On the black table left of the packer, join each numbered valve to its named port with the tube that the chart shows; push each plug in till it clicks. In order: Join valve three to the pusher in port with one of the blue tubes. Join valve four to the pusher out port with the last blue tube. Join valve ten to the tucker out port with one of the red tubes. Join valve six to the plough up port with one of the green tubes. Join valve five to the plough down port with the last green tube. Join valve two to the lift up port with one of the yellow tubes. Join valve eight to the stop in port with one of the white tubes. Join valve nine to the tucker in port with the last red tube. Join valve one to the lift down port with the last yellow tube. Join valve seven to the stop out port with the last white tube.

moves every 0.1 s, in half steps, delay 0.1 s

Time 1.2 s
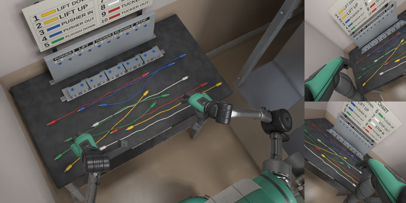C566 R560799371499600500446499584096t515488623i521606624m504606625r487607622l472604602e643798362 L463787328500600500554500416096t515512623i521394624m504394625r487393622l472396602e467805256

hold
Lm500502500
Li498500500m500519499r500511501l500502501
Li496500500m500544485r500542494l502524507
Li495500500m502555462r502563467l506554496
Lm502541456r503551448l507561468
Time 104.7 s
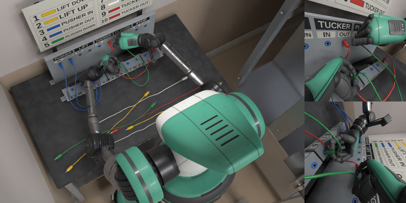C566 R483831475458565563410481461000t513536606i519557609m507545562r490543556l478542551e585818401 L483852452573567512519497402002t516465607i519443609m507455563r490457556l478458551e468813340

hold
R499494506 L497508498
Rt505518489i503481487 L497510498t505475483
R498492508t502507497i501493496 L497512498t504480488i504518487m500500503r500501502l500501501
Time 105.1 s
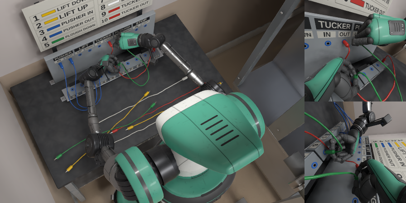C566 R483831475458565564410481460000t513536606i519557609m507545562r490543556l478542551e585818401 L482853452573567512519497402002t516465607i519443609m507455563r490457556l478458551e468813340

R498492508497500501500t500499500i500501500 Lt502492496i501506495m500501506r500501504l501501503
R499494506489498496500t500498500 L498506499t501502499i499496498m500501510r500503507l501502507
R501498503481498489500t500498500i500502500 L500500500t501503500i500495499m500501508r500502508l501501505
R501502498484498491500t500497500i500502499 L502496501t501503500i499495499m500500502
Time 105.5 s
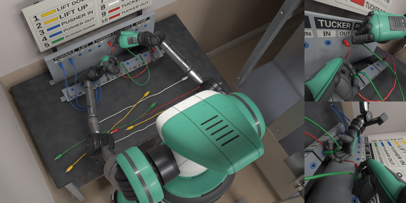C566 R483831476460571558410481461003t513534606i519559610m507545562r490543556l478542551e583815404 L482853452573567512519496402004t517467606i518440607m507457572r490460563l479460556e468813340

R503502495t500496500i500504499 L503492499t500502500i499496500m500500502r500500502l500500502
R505500491 L504486500i499498500r500500501
R507500488t501499501i499503500m500499503r500498502l500499502 L504480500r500500501l500500502
R508500486t503501501i499501500m500498507r500499504l500499503 L503478499
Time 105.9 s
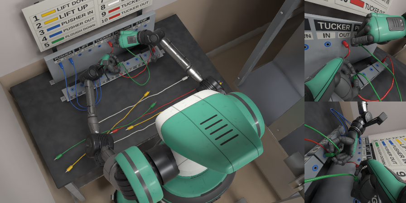C566 R484831474461573556410481461009t513530606i519563609m507545563r490543556l478542551e583815404 L483851452573567512519496402007t517469606i518436607m507457573r490460565l478460558e468813340

R508500486i499500499m500498507r500497505l501497504 L500482500i500501500
Rt503501500i499499499m500499507r500499506l501499505 Lt500499500l500501501
Rm500500505r500500504 L500494500
Rr500500504l500500503 Li500501500
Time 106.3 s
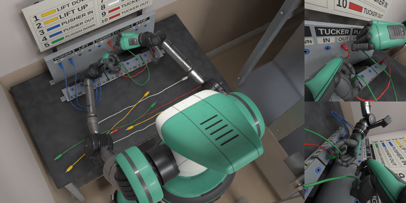C566 R485831472461573556410481461006t517532606i518563608m507543572r490541563l479540557e585816403 L483848452573567512519496402006t517468606i518437608m507457574r490460566l478461560e467813339

hold
R501498498m500501501l500500502 Ll501500500
Rr500500501
R500498500
R499496502501498498500
R500494500t501504500i501495500 L499498502499500502500t500496500i500505500
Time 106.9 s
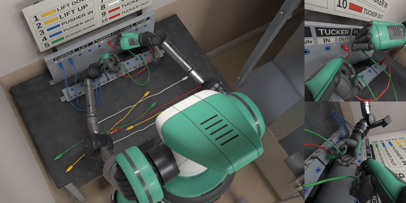C566 R485831472461573556410481461006t517532606i518563608m507544574r490540566l478540559e585816403 L483848452573567512519496402006t517468606i518438608m507457574r490460566l479461560e467813339

R500496500
Rt500504500i500495500 L499500502i501505500
Rt500502500i500495500 Lt500498500i501505500
R497500501i501495500 L500502500i501505500
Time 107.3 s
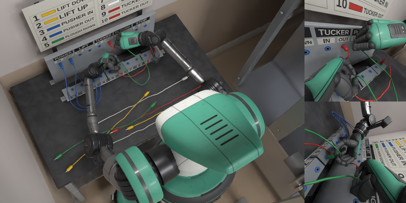C566 R485830472461573556410482460000t518536606i518558608m507544574r490540566l478540559e585816403 L483848452573567511519496402000t518464606i518443608m507457574r490460566l479461560e467813340

R495500504t500501500i501495500 L500504500t500498500i500505500
R495500509t500502498i501495498 L500510500t500497500i500505500
R495500513t500504497m500500499r500500499l501500499 L500514500i501505499
R493500517i501496497m500500498r500500498 L500518500t500496500i501505499
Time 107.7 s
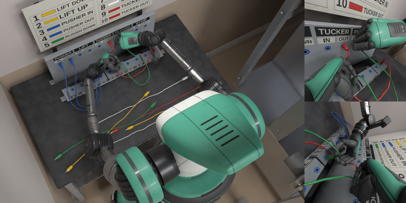C566 R484830473461573555410482460000t518534607i519554608m507544574r490540566l478540559e584815404 L483849452573567512520496402000t518463607i519448608m507457574r490460566l479461560e468813340

R491502520i500496498l500500498 L499526502t501491495i502508495m500500499r500500499l500500499
R490502522 L497532501t501483489i503515488m500500497r500500497l500500497
R489502523 L497534501t502477483i505521482l501500497
R491502520 L497532501i505520484m500500497r500500497
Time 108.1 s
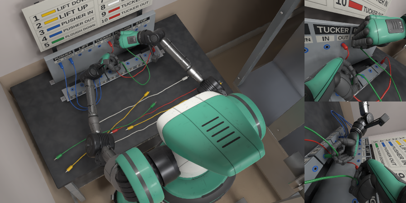C566 R483830474461573556410482460000t521534607i519553606m507544572r490540564l479540557e583814404 L483850452573567512519497402000t519461605i519450607m507457573r490460565l479461559e468813341

R493504517 Lt502478486m500500497r500500497l501499497
Rt499504499i500500502m500500499 L497526498i504519486m500500497
Lm500500497r500500497l500500498
Rr500501499 Lm500500497r500500497l500500498
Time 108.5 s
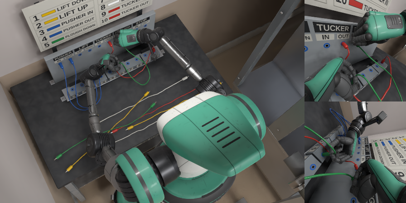C566 R483829475461573556410482460000t518536605i520550604m507544572r490540564l478540557e582813405 L483851452573567513520497402000t519460605i520451606m507457569r490460561l479460555e469813341

Lm500500497l500500498
Lm500500497r500499498l500499498
Lr500499498
L498526499m500499498l500499499
R496504507 L498516499r500499499l500499499
R498500503 L500506500
